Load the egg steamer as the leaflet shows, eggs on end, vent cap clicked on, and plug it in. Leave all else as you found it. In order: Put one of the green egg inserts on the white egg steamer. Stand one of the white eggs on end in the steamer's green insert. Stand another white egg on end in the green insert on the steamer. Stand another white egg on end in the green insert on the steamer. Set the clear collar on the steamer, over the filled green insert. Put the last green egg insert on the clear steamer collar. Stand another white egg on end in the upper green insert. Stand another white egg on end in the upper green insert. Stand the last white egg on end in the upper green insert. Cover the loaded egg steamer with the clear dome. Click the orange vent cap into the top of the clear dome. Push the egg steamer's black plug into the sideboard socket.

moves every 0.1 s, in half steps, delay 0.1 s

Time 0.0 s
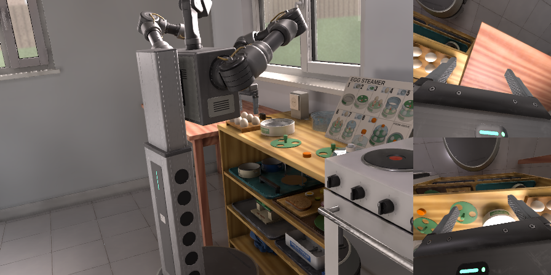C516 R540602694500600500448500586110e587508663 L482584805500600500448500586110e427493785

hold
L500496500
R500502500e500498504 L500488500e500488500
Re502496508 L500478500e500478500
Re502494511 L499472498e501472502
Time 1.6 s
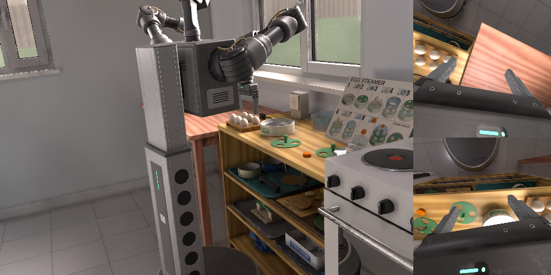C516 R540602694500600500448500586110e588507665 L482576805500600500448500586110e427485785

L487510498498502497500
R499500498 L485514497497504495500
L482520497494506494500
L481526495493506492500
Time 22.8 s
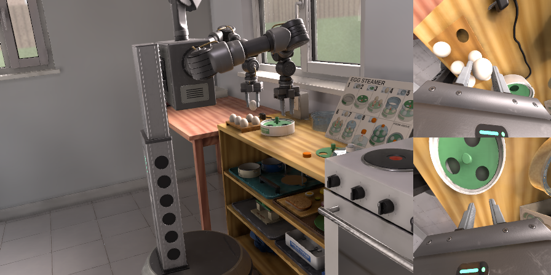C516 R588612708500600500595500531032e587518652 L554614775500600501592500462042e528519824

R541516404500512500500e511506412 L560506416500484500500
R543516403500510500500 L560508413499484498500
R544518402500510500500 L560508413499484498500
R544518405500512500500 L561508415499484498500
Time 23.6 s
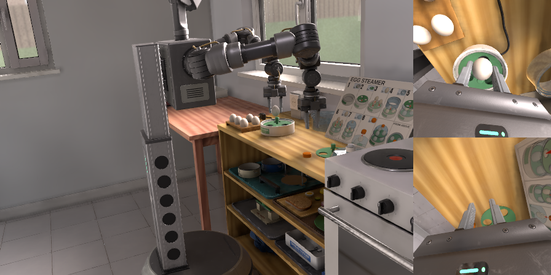C516 R607620664500600501599500514032e588523615 L579616740500600500599501484042e551524790

R542516406497512499500
R543516407500512500500
R540514414500510500500
R529510434499508498500
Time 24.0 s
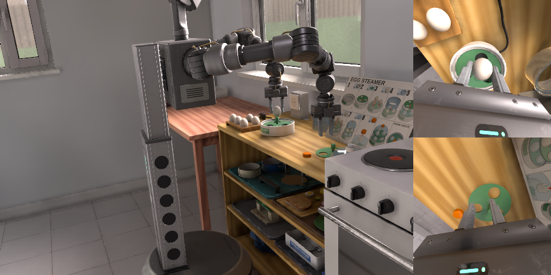C516 R616623644499600500600501505032e585526601 L580617739500600500599500485042e551524788

R518506457
R509502481500502500500
hold
hold
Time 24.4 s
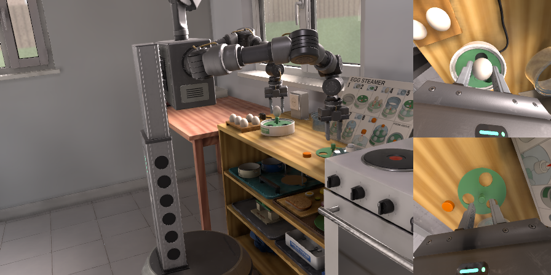C516 R620625636500600500600500502032e583527596 L580616739500600500599500485042e551524788

hold
L497512499e501502495
L496528498
L497538499
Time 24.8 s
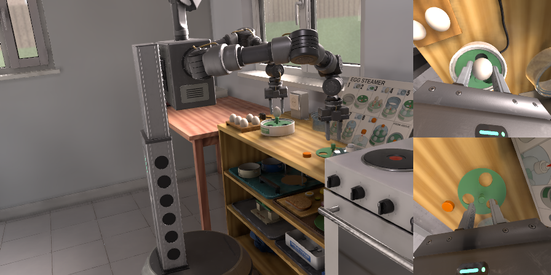C516 R620625636500600500600500502032e583527596 L580617739500600500599500485042e551525787

R500500500 L500540500
L500532500
L499522498
hold
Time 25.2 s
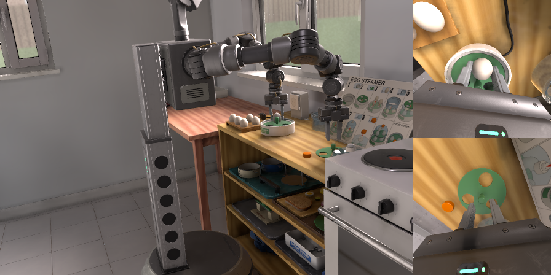C516 R620625636500600500600500502032e583527596 L580626739500600500599500485042e552530787

hold
hold
L500502500500500500513
hold
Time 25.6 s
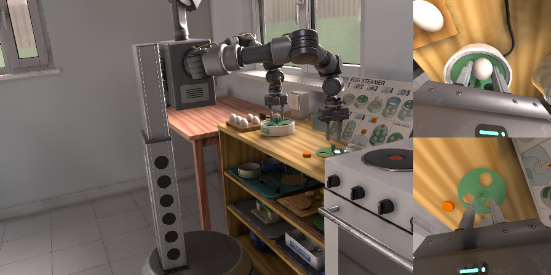C516 R620625636500600500600500502032e583527596 L580626739500600500599500485042e552531786

hold
hold
L498496501
L498484501
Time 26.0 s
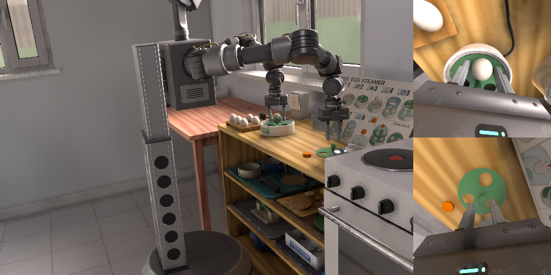C516 R620625636500600500600500502032e583527596 L580627739500600500599500485055e552531786

L500468500
L498444501
L491426508500502500500e487432510
L469432525500512500500e477422528
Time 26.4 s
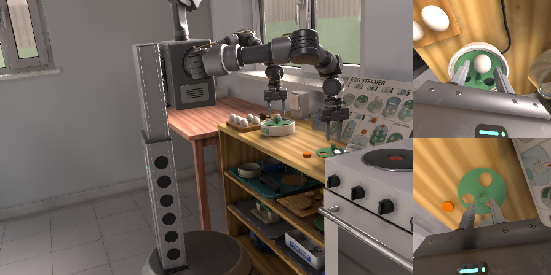C516 R620625636499600500600501502032e583527596 L580618739500600500599500485055e552526787

L445458544501522502500e470444548
L431494557501528502500e468478563
L429518561498530501500
L431532560498528501500
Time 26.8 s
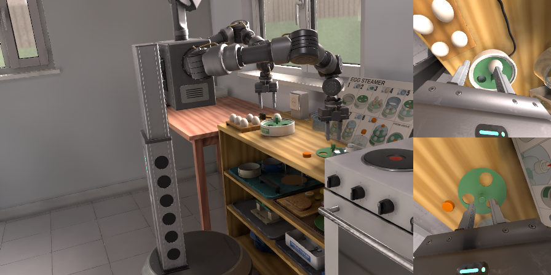C516 R620625636500600500600500502032e583527596 L568612749501600500595500469055e546515796

L435532552501526502500
L451526538501520502500e479524543
L468516524500514500500e485522530
L486508511
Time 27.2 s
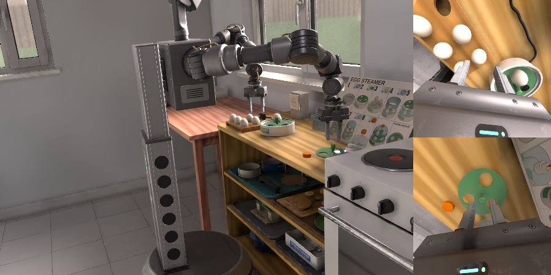C516 R620625636500600500600500502032e583527596 L556617759500600500588500453055e540519809

hold
L500500500
hold
L500502500
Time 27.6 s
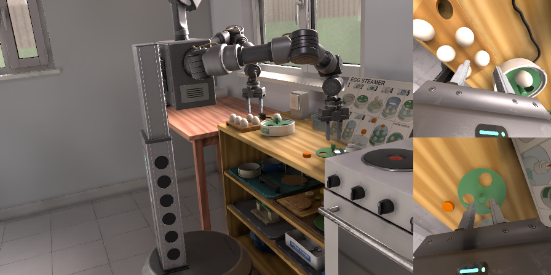C516 R620625636500600500600500502032e583527596 L555618759500600500588500452055e539521811

L501514502
L499528503
L498548501
L499560498
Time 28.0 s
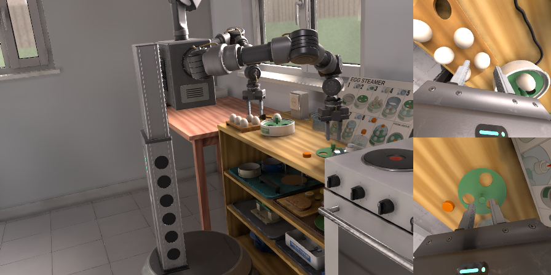C516 R620625636500600500600500502032e583527596 L555622760500600500588500452055e539523811

L500552500
L498532501
L500514500
hold
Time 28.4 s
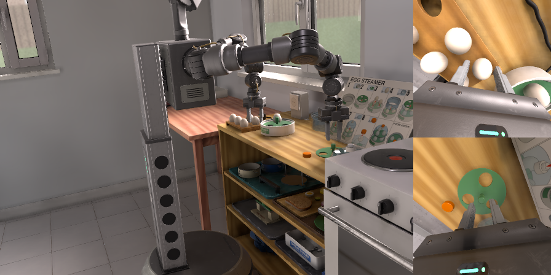C516 R620625636500600500600500502032e583527596 L555632760500600500588500452055e541531810

L500500500
L500500500500500500486
hold
hold
hold
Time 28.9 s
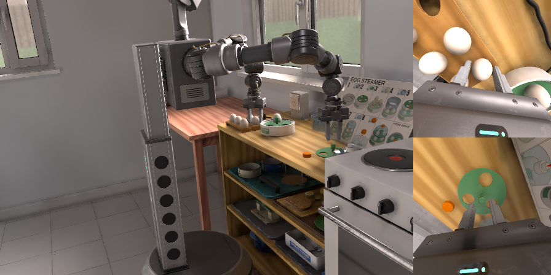C516 R620625636500600500600500502032e583527596 L555632760500600500588500452042e541532810

L498498501500500500497
hold
L500498500
L501486497500502500496
L502470492500504500508
L509456476500514500500
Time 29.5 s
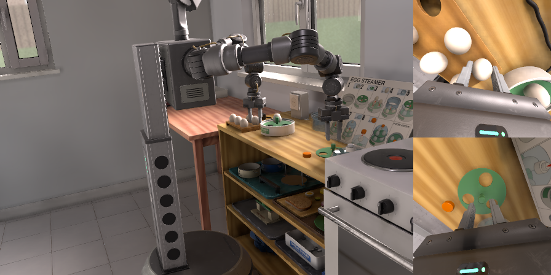C516 R620625636500600500600500502032e583527596 L555631760500600500587500451041e541531810

L515446459501526502500
L520448444501534502500e526456445
L525454436500534500500e526458438
L528458433499534498500
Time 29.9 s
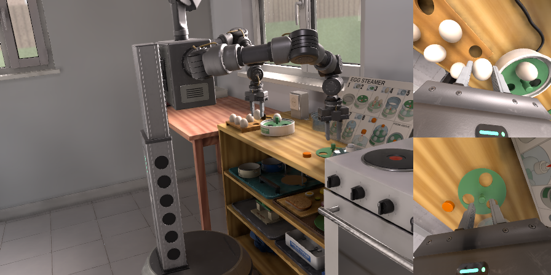C516 R620625636500600500600500502032e583527596 L558621752499600500578501438042e544523803

L526460434500534500500
L528462433500534500500
L527470431500534500500
L525492432499534498500
